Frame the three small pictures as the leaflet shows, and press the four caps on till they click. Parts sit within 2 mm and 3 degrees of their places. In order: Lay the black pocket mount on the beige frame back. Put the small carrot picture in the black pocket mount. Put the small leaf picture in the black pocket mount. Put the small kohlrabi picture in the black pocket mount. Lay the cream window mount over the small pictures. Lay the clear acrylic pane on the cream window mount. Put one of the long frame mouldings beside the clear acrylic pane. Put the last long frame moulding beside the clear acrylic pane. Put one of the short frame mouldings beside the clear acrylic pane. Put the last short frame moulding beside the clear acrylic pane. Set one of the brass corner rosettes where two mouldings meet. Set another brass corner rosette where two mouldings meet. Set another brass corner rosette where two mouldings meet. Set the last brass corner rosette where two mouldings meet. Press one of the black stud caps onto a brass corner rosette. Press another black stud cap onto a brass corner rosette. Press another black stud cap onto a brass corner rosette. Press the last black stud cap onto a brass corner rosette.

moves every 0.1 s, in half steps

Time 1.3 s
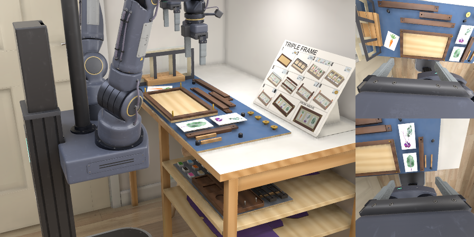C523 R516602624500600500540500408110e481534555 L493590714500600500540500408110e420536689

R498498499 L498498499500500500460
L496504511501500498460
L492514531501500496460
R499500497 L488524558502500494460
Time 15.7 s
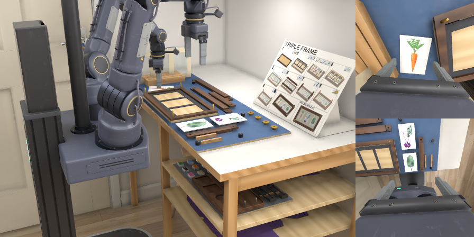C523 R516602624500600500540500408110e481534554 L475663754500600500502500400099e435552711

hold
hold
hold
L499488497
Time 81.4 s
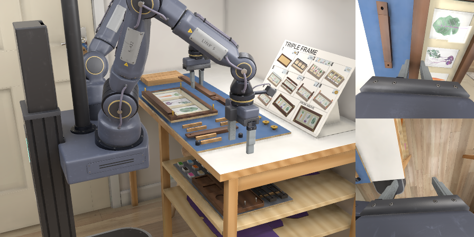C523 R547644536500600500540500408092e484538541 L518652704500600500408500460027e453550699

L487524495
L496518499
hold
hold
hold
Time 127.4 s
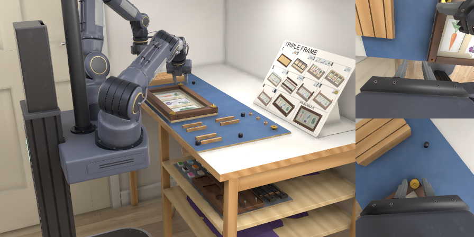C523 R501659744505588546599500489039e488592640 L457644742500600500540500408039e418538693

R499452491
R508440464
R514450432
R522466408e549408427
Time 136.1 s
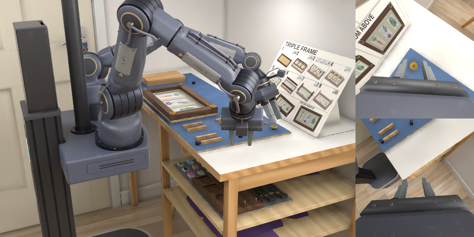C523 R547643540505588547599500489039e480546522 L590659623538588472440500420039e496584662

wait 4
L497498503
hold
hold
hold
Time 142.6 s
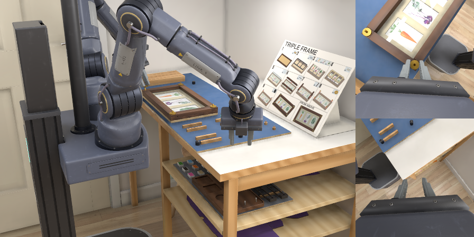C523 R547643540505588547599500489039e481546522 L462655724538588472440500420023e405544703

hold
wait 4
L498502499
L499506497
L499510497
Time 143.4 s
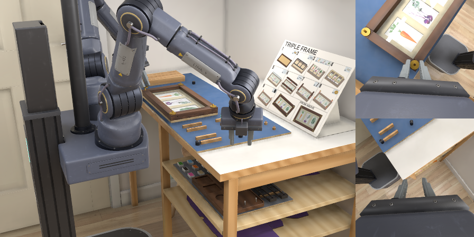C523 R547643540505588547599500489039e481546522 L462656724538588472440500420023e405545703

L500510500
L500512500
L501516498
L499510497
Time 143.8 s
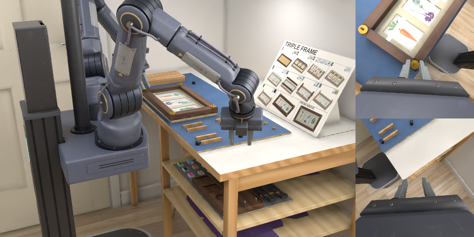C523 R547643540505588547599500489039e481546522 L462659724538588472440500420023e405546706

hold
hold
L499502497500500500516
hold
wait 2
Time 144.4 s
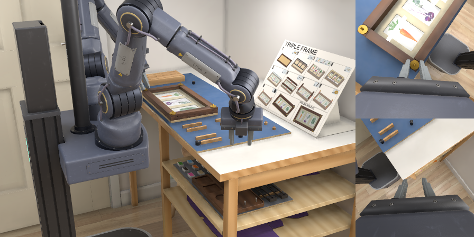C523 R547643540505588547599500489039e481546522 L462659724538588472440500420032e405546706

hold
hold
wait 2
L500476500500500500490
L506456507501500503500
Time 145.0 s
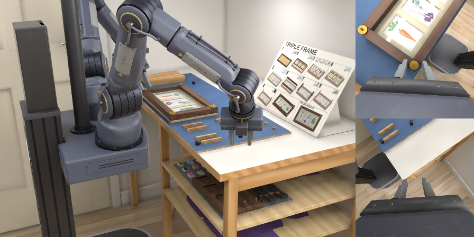C523 R547643540505588547599500489039e481546522 L462657724538588472440500420039e405545704

L533456530506500507500
L560470554508500512500
L576486567511500515500
L579496571513498516500
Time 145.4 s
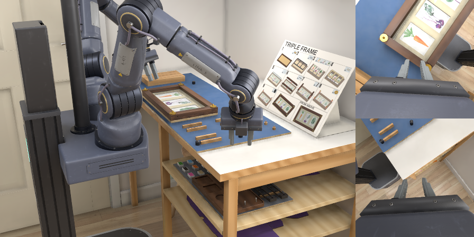C523 R547643540505588547599500489039e481546522 L473651734530593477440500420029e410547707

L579500571513498516500
L578500570513500516500
L577500572513500516500
L577500572513500516500
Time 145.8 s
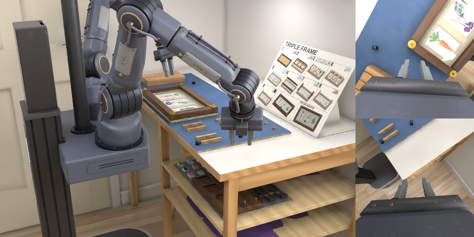C523 R547643540505588547599500489039e481546522 L491651750518597486440500420029e425556718

L578498570513500516500
L579498571513500516500
L578500570513500516500
L572504568514500514500
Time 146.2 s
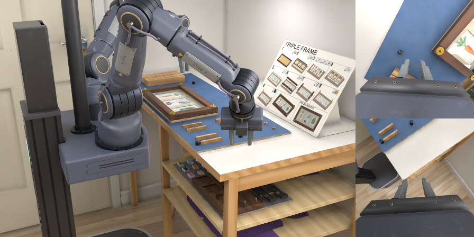C523 R547643540505588547599500489039e481546522 L509651765506600495440499420029e445569723

L552524549511500511500
L531546530506500507500
L512550513
L502540505
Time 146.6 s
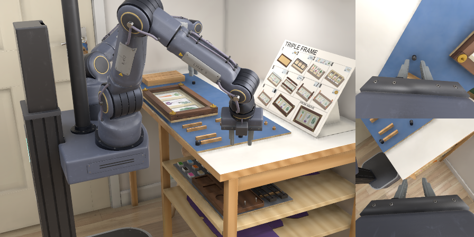C523 R547643540505588547599500489039e481546522 L517658773500600499441499420029e458583725

L497522501
L496508499
hold
L498498499
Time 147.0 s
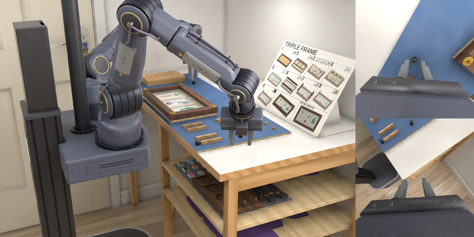C523 R547643540505588547599500489039e481546522 L517662773500600500441500420029e458584725

hold
hold
L500512500
L500524500
L498530499
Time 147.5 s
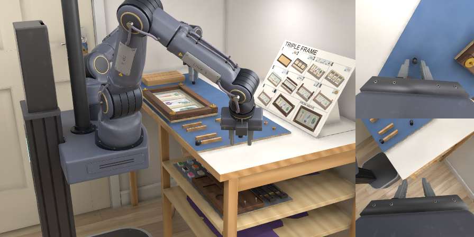C523 R547643540505588547599500489039e481546522 L517664773500600500441500420029e458585725

L498524499
L498512499
hold
hold
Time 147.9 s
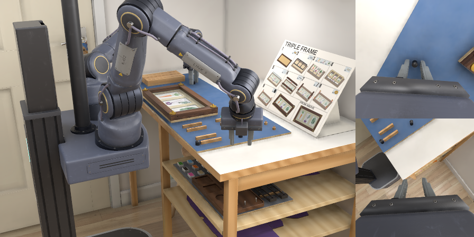C523 R547643540505588547599500489039e481546522 L517668773500600500441500420029e458587726

L498498499500500500471
hold
hold
hold
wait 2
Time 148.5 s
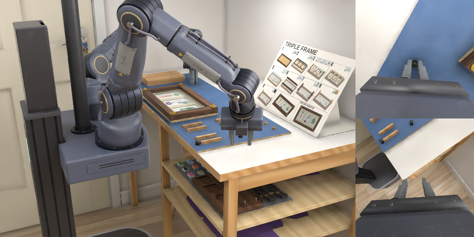C523 R547643540505588547599500489039e481546522 L517668773500600500441500420015e458587726

hold
hold
L498478499
L498454499
L495426496
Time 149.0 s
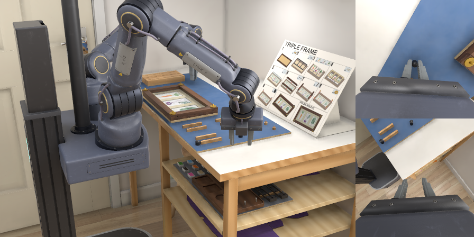C523 R547643540505588547599500489039e481546522 L517661773500600500441500420015e458584725

L487416488
L461438467
L435472446500500500500
L424490437e423422482
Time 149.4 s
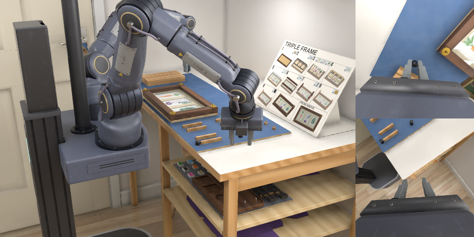C523 R547643540505588547599500489039e481546522 L507650764500600500441501420015e448569722

L423496435
L422498432
L424498433
L422498432
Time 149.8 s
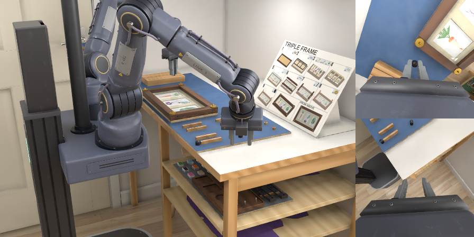C523 R547643540505588547599500489039e481546522 L491650750500600500441501420015e434555715

L420498431
L421498434
L421498434
L421498434
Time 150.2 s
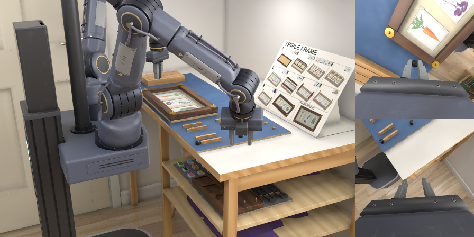C523 R547643540505588547599500489039e481546522 L474650735500600500441500420015e421545705

L427498436
L437504447
L450510458
L470520477
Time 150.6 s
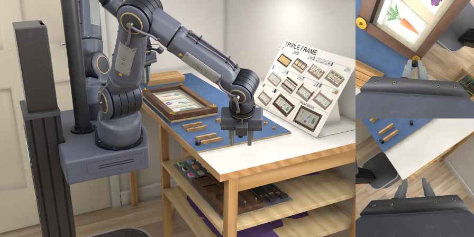C523 R547643540505588547599500489039e481546522 L462652725500600500441500420015e413539696

L490526494
L498518499
L498506499
hold
hold
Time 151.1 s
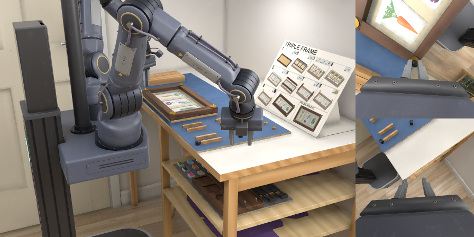C523 R547643540505588547599500489039e481546522 L461655725500600500440500420015e414540697

hold
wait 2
L498500499512500503500
L500502500523500507500
L503500499527500507500
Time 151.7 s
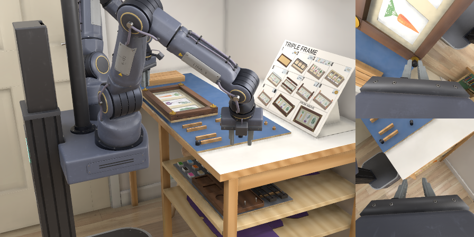C523 R547643540505588547599500489039e481546522 L461655725497599511440507420015e415539696

L502500501526500506500
L500504500517500505500
L500508500507500503500
L498510499
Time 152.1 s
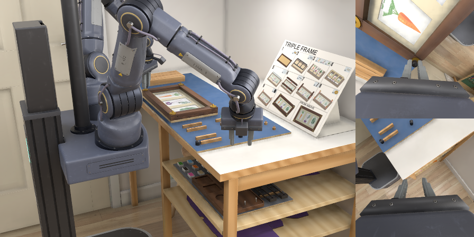C523 R547643540505588547599500489039e481546522 L462656725494598521440514421015e417539696

L498514499
hold
L496510499500500500500
L496510500
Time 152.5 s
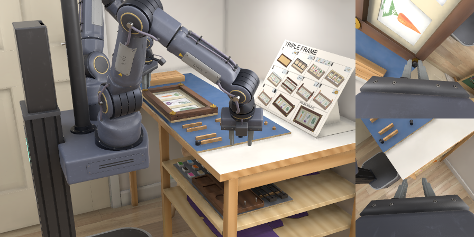C523 R547643540505588547599500489039e481546522 L462657724494597523440515421015e418540697

hold
L495506502
L495498502496500499500
L493490501494500500500
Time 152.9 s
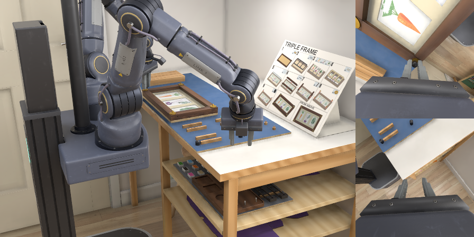C523 R547643540505588547599500489039e481546522 L462657725495598521440513421015e417540697

L493490501484500496500
L496492500475500492500
L495496502475500492500
L495496502479500494500
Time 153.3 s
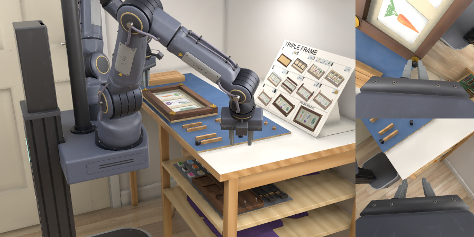C523 R547643540505588547599500489039e481546522 L461655725499600505441503420015e415539696

L497498501486500497500
hold
L498500499
hold
hold
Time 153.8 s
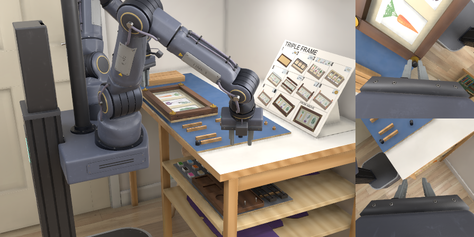C523 R547643540505588547599500489039e481546522 L461655725500600501441500420015e414540697

hold
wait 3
L499500497493500491500
L501500498487500484500
L500500500488500482500
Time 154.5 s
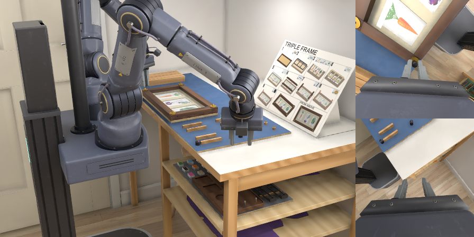C523 R547643540505588547599500489039e481546522 L461655725507600495441500420015e413540697

L500500500489500485500
L498498499493500491500
hold
L498500499
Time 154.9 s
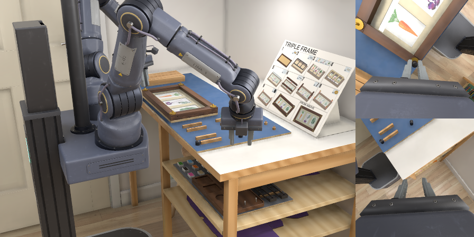C523 R547643540505588547599500489039e481546522 L461655725513599491440500420015e412540697

hold
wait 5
L498504499
L498510499
L498514499
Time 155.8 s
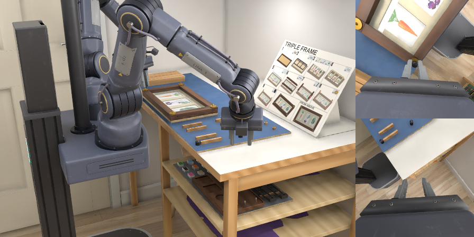C523 R547643540505588547599500489039e481546522 L461657724513599491440500420015e412540698

L498516499
hold
L498502499
hold
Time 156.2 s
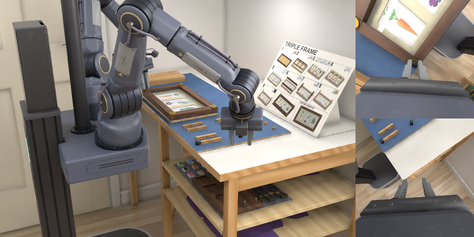C523 R547643540505588547599500489039e481546522 L461659725513599491441500420015e413541699

hold
L499506497
L499512497
L498516499
L498520499
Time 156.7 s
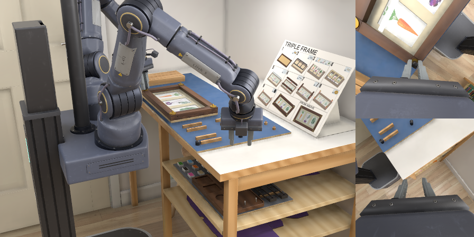C523 R547643540505588547599500489039e481546522 L461659725513599491441500420015e413541700

hold
hold
L498506499
L499494497
L499492497
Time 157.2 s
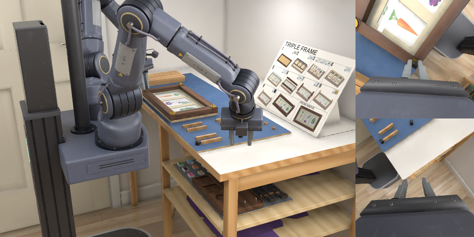C523 R547643540505588547599500489039e481546522 L461659724512599491441500420015e413541700

hold
hold
hold
L500494500501500498514
hold
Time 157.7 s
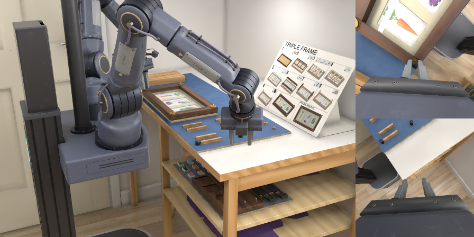C523 R547643540505588547599500489039e481546522 L461659725513599491441500420015e413541699

L498496499498500499500
hold
hold
hold
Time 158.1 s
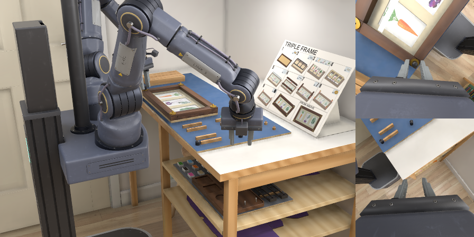C523 R547643540505588547599500489039e481546522 L461658724513599490441500420029e413541699

L498500499
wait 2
L501476498
L509456493
L539460473502494501500
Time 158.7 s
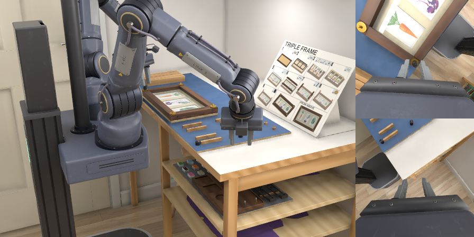C523 R547643540505588547599500489039e481546522 L463652723513599491441500419029e412539696

L571478453501490503500
L588490442500488504500
L589496445502486505500
L592498442503486503500
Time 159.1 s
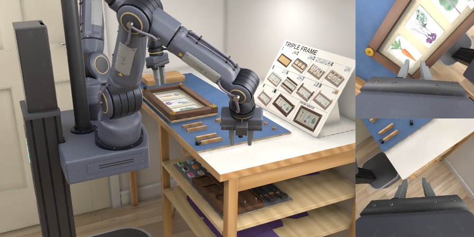C523 R547643540505588547599500489039e481546522 L482650711510599493449499414029e418540698

L591500440501486503500
L588500441501486503500
L588500442501486503500e571522516
L590498441501486503500
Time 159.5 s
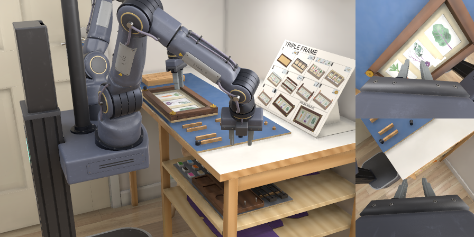C523 R547643540505588547599500489039e481546522 L503651698508600495458499409029e433544702

L589498445501486503500
L588498442501486503500
L588500442501486503500
L588500442501488503500
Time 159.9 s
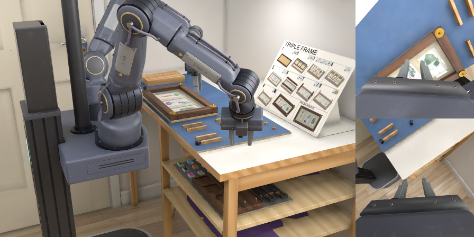C523 R547643540505588547599500489039e481546522 L522651686505600497468499405029e451550700

L590500441501488503500
L591498440501486503500
L590498441501486503500
L587498444501486503500
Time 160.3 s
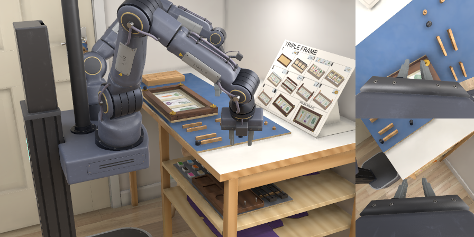C523 R547643540505588547599500489039e481546522 L543650673502600499478499402029e470557691

L587500444501488503500
L587500444501488503500
L581504448502488501500
L559524461502490501500
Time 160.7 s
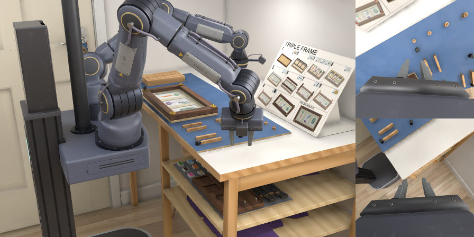C523 R547643540505588547599500489039e481546522 L561652661500600500487500401029e486570679

L535544477
L514548493
L503540499
L497522501
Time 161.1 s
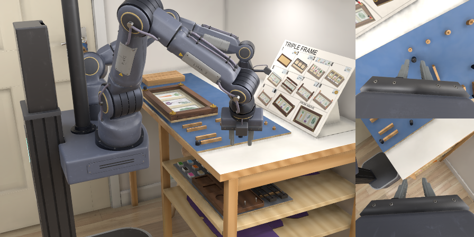C523 R547643540505588547599500489039e481546522 L564661659500600500488500401029e491578675

L497506501
hold
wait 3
L497498503
hold
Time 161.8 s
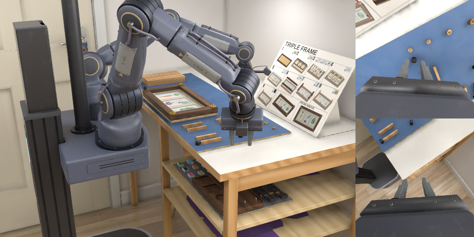C523 R547643540505588547599500489039e481546522 L564662659500600500488500401029e491578675

hold
L497498501
hold
L497500501
L497512503
L496524505
L497526503
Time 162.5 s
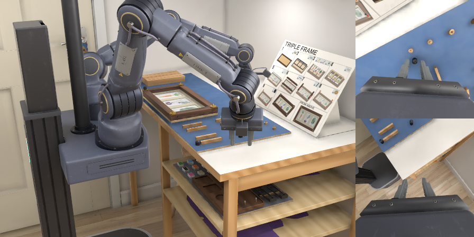C523 R547643540505588547599500489039e481546522 L564664660500600500488500401029e492579676

L497524501
L497512501
L497504501
hold
L497498501500500500471
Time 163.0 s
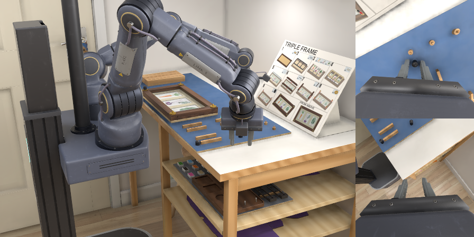C523 R547643540505588547599500489039e481546522 L564668660500600500488500401029e493580676

hold
hold
hold
hold
hold
